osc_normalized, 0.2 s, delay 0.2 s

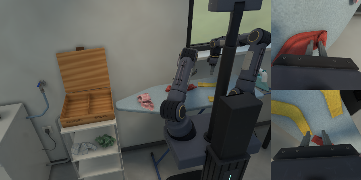R 470 -260 1052, 0 0 -100, -79 62 0, 36. L 553 10 908, 35 46 -82, 49 65 58, 16. Base. Camera -711 504 1745, 84 -12 -53, -19 -98 -7

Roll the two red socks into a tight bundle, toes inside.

[-0.001, -0.002, 0.000, 0.000, 0.000, 0.000, 0.34, -0.011, -0.017, 0.052, -0.068, 0.059, 0.000, 0.71, 0.000, 0.000, 0.000]
